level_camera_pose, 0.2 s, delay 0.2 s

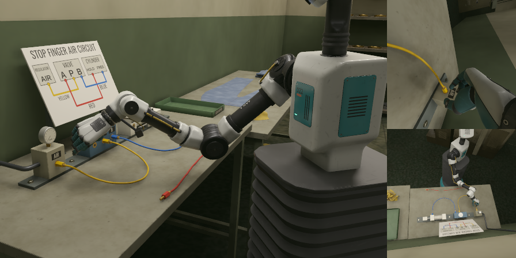R -363 452 1113, -61 73 31, -43 3 -90, 15, tips 15 26 124, 15 68 125, 7 43 74, -10 40 66, -21 39 60. Base. Camera 557, 1 31 95, 100 -3 0
R409613528439573531457503410015t500500500i500500500m500500500r500500500l500500500 B500500500

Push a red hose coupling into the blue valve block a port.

R410613528439572531457503410015i500499500 B479492500
